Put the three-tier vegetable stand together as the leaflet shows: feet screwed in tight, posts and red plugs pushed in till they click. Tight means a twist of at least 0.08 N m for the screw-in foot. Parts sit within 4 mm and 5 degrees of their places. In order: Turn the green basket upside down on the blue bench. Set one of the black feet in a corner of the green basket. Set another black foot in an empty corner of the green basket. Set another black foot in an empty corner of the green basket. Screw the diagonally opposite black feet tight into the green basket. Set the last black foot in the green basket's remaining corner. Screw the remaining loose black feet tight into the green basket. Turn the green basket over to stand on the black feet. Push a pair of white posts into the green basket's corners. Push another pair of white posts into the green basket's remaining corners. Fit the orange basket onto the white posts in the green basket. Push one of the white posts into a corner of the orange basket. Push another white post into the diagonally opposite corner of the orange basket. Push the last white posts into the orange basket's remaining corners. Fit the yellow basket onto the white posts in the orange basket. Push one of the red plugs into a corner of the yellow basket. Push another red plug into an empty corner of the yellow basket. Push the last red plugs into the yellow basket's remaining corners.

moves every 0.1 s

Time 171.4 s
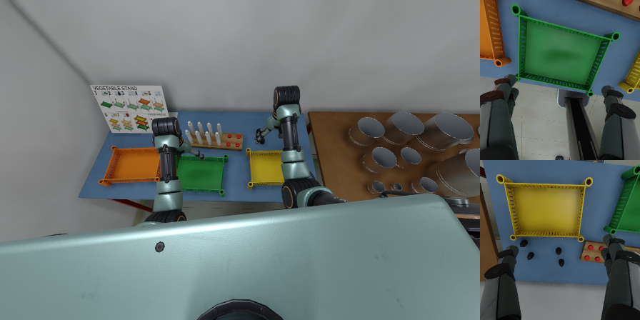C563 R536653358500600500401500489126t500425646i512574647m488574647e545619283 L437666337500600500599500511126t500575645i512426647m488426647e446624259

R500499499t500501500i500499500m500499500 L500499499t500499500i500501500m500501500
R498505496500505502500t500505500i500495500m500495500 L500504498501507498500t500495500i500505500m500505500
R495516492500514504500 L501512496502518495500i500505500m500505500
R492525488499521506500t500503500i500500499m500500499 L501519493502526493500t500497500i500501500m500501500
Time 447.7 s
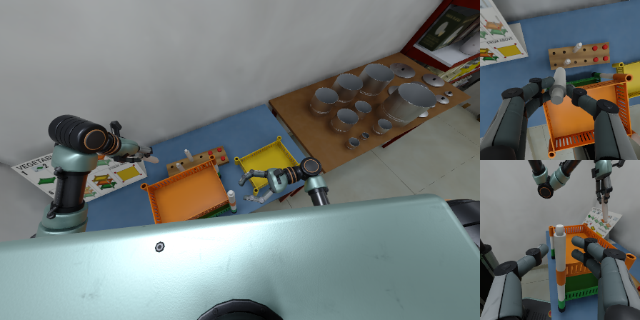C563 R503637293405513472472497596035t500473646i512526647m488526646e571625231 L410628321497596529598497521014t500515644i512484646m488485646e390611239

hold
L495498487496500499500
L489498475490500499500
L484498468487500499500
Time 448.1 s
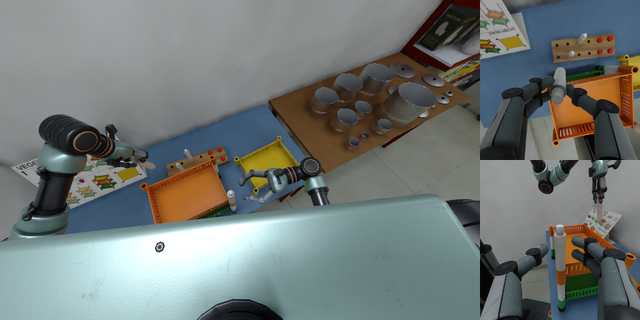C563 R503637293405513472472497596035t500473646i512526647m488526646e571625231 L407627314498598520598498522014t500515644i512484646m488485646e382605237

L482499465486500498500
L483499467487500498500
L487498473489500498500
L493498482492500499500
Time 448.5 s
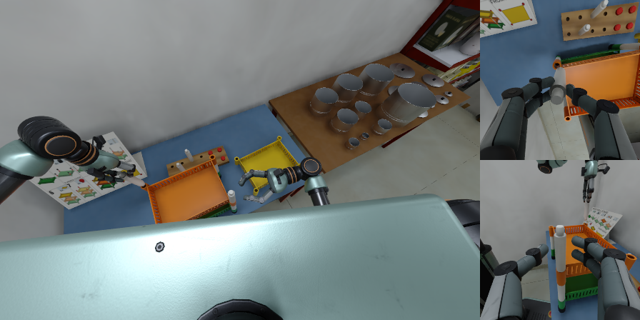C563 R503637293405513472472497596035t500473646i512526647m488526646e571625231 L400627302500600502598500522014t500515644i512484646m488485646e364575231

L498498492
L501499497498500500500
hold
L501499499
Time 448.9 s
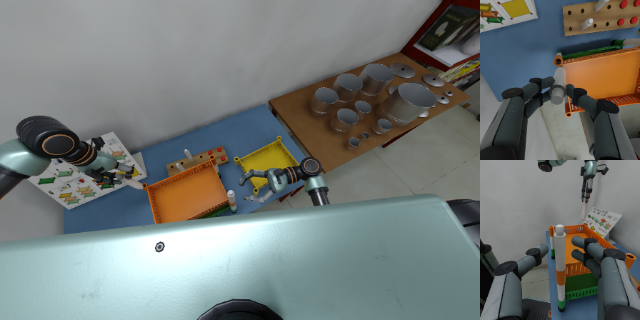C563 R503637293405513472472497596035t500473646i512526647m488526646e571625231 L400627300500600499598500522014t500515644i512484646m488485646e363573231

Lt500474486i500525488
hold
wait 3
L502499498
hold
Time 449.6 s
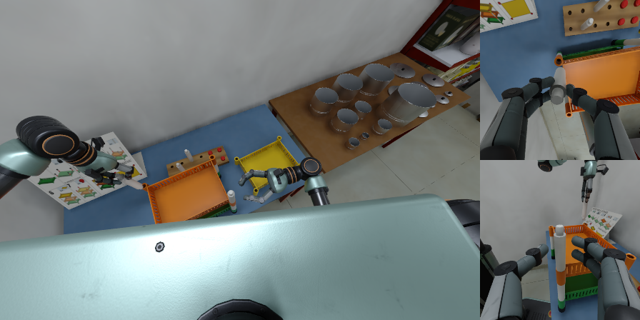C563 R503637293405513472472497596035t500473646i512526647m488526646e571625231 L400627300500600499598500522014t500515644i512484646m488485646e363573231

hold
hold
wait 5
L498501505501500501500
L496504511501500503500
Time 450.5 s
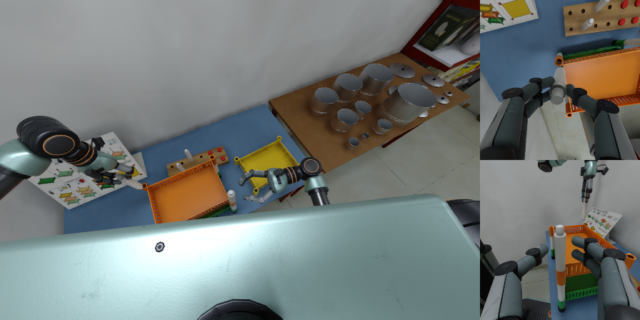C563 R503637293405513472472497596035t500473646i512526647m488526646e571625231 L400627300499600499598501522014t500515644i512484646m488485646e364576231

L497506511500500503500
L499508506
L500509500
L501509498500500501500
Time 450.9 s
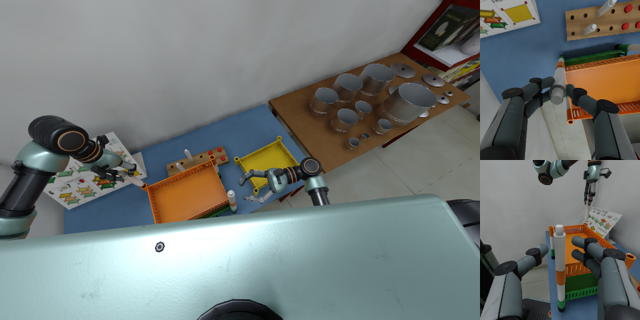C563 R503637293405513472472497596035t500473646i512526647m488526646e571625231 L398631304497600500598503522014t500515644i512484646m488485646e372592232

L501508498
L501508499
L501508499
L501507499
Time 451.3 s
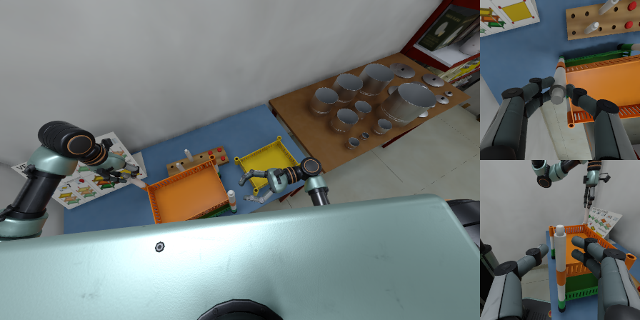C563 R503637293405513472472497596035t500473646i512526647m488526646e571625231 L398636304496600499598504522014t500515644i512484646m488485646e375596232

L501506499
hold
hold
hold
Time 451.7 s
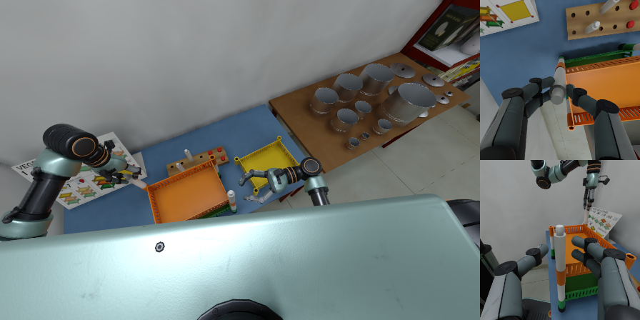C563 R503637293405513472472497596035t500473646i512526647m488526646e571625231 L398637304496600499598504522014t500515644i512484646m488485646e376598231

L501505499
L501511499
L501512499
L500514499
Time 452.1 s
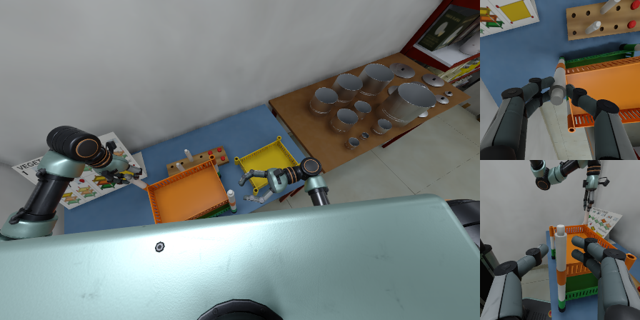C562 R503637294405513472472497596035t500473646i512526647m488526646e571625232 L398639305496600500598504522013t500514643i512484645m488485646e377600232

L500514499t500473485i500524490
L500512499
L499505499
L499497499
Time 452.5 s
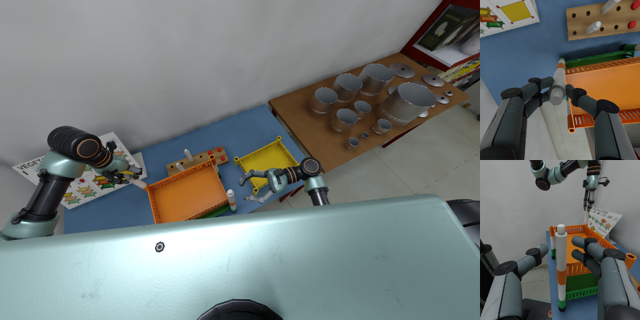C562 R503638293405513472472497596035t500473646i512526647m488526646e570625232 L398639305495600500598505522013t500514643i512483646m488484646e377600232

L500495499
L500493499
L501492499
hold
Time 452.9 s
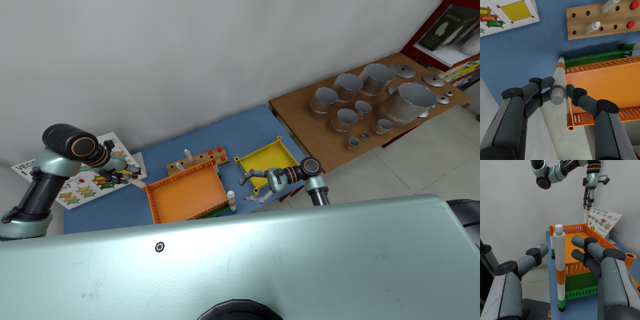C563 R503637293405513472472497596035t500473646i512526647m488526646e571625231 L398637304496600500598504522013t500515644i512484646m488484646e376597231

hold
hold
hold
L501500499
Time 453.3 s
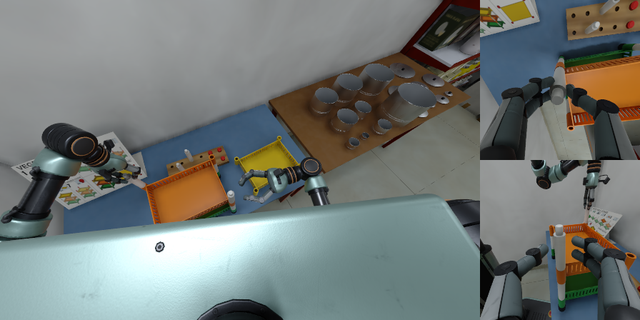C563 R503637293405513472472497596035t500473646i512526647m488526646e571625231 L398637304496600500598504522013t500515644i512484646m488485646e376598232

L501502499
L501503498
L501503498t500478489i500518493m500518493
Lt500492497i500506498m500506498
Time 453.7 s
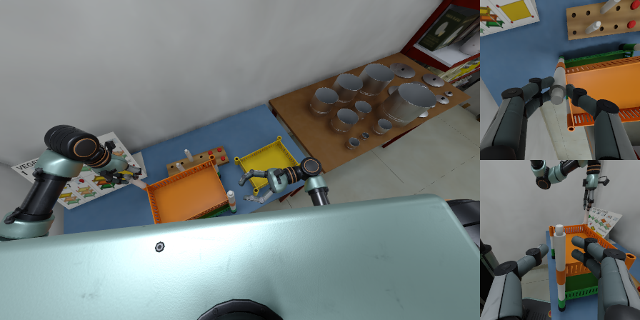C563 R503637293405513472472497596035t500473646i512526647m488526646e571625231 L398638304496600500597504522014t500515644i512484646m488484646e377598231

Lt500501500i500499500m500499500
Lt500502500i500498500m500498500
L501499499t500503500i500498500m500498500
Lt500504500i500497500m500497500
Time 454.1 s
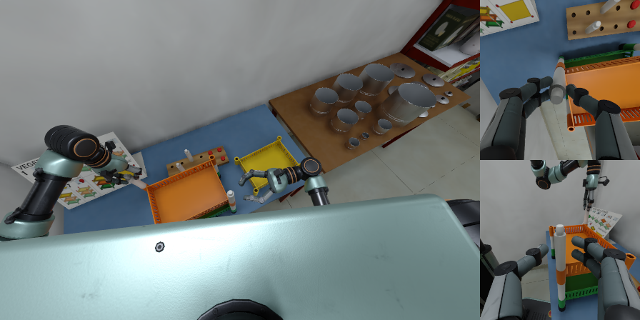C563 R503637293405513472472497596035t500473646i512526647m488526646e571625231 L398638304496600500598504522019t500517644i512481646m488482646e377598231

Lt500509501i500493500m500492500
hold
Lm500495500
R501501500 L501497499
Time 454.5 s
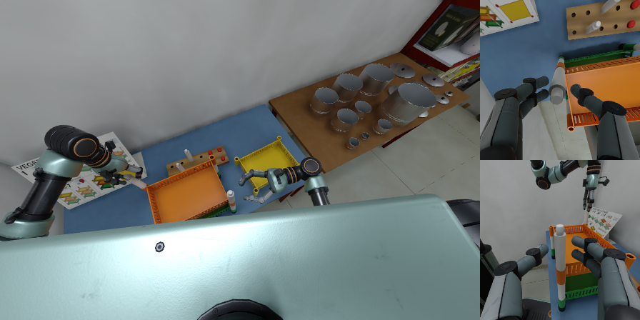C563 R503637293405513472472497596035t500473646i512526647m488526646e571625231 L398638304496600500598504522034t500525645i512475646m488474646e377598231

R503508507501500496500 L501487499
R504517516503501490500 L501475500t500501500
R506526525504501485500 L500468506503499501500
R508532531505501482500 L500469514506498501500
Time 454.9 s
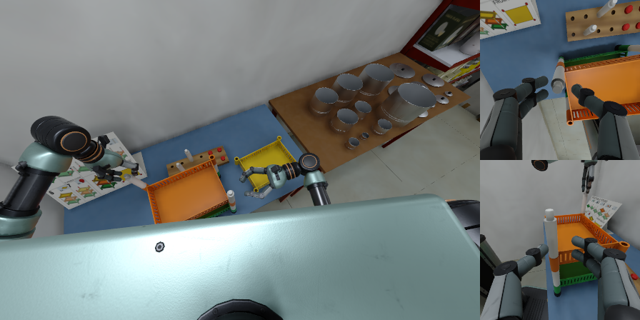C563 R505645300407526474472497596035t500473646i512526647m488526646e570626237 L398630306496600501597504522036t500527645i512474646m488474646e372593234

R511532535505501480500 L505487526511498499500
R514530536505502479500 L511509535514498496500
R517528537505502478500 L516526534512497493500
R519525538505503478500 L517534528508496492500
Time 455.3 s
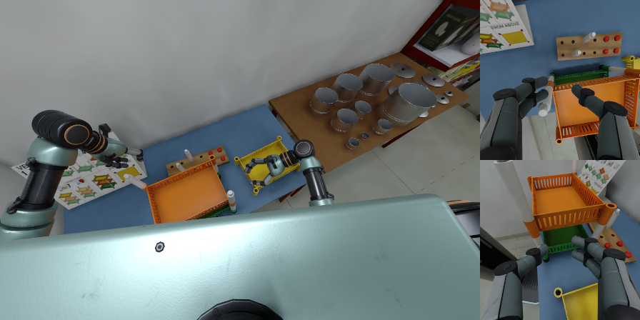C563 R511659316419555478473499596035t500473646i512526647m488526646e568628250 L402631319501598518596494526036t500527645i512474646m488474646e380602238

R522522540505503478500 L515541526505492493500
R524519540505503478500t500499500 L512543526502488494500
R526514540505503478500 L509542526499485495500
R528510539504503478500 L507543526497482497500
